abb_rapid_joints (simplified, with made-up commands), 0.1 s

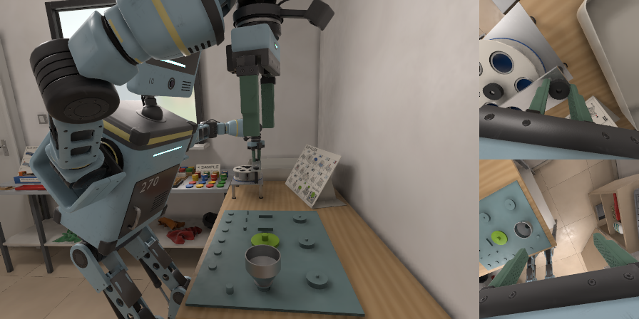R joints 156 34 -105 53 111 -114 20, 569 -348 493, 0 0 -100, 0 -100 0, 110. L joints 92 97 -69 62 -85 87 -72, 295 786 185, 0 0 -100, 60 80 0, 31. Torso joints 399. Base. Camera 644 -705 517, -29 93 -21, 96 29 -4
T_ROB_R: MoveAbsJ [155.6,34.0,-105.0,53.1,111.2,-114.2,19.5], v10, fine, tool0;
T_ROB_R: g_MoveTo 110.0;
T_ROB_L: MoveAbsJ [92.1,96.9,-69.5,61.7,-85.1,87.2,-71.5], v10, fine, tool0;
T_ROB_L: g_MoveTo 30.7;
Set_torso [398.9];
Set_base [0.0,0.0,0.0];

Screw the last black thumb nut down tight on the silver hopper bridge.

T_ROB_R: MoveAbsJ [155.6,34.1,-104.9,53.3,111.2,-114.2,19.6], v10, fine, tool0;
T_ROB_L: MoveAbsJ [90.7,97.4,-68.5,62.1,-84.7,86.6,-98.4], v60, fine, tool0;
T_ROB_L: g_MoveTo 19.7;
